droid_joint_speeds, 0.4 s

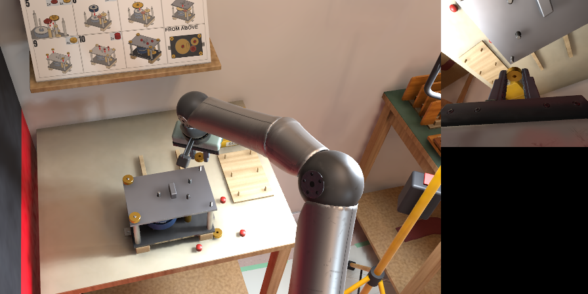R joints 49 35 50 92 -44 58 -118, 603 -177 192, 19 -20 -96, 73 68 0, 24. Torso joints 532. Base. Camera -40 268 1100, 52 -41 -74, -56 -82 6

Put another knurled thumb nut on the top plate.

[0.06, 0.03, 0.03, 0.09, -0.03, -0.11, -0.18, 1.00, 0.000, 0.000, 0.000, 0.000]
